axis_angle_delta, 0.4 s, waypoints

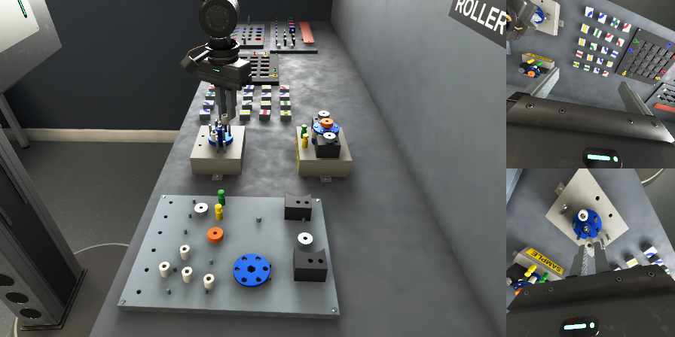R 531 21 94, 0 0 -100, -82 58 0, 15. L 590 229 332, 0 0 -100, 0 100 0, 110. Base. Camera 573 -646 449, 2 79 -62, 100 -3 -2

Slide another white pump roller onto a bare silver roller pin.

right position: 0.0 0.1 -2.3; rotation: 0.54 -0.84 0.07 0.1; gripper: 0.0
left position: 0.0 0.0 0.0
base: 0.0 0.0 0.0
